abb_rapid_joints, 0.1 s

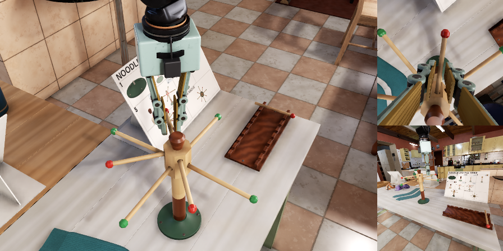R joints 7 52 60 0 68 -140, 1016 -123 287, 1 0 -100, -73 -69 0, 20. Torso joints 143. Camera 653 400 856, 38 -63 -67, -86 -51 0
MoveAbsJ [7.0,51.7,60.1,-0.2,67.8,-140.3], vmax, fine, tool0;
g_MoveTo 20.0;
Set_torso [142.9];

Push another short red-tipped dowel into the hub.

MoveAbsJ [7.1,51.8,60.0,-0.2,67.9,-140.3], vmax, fine, tool0;
g_MoveTo 26.3;
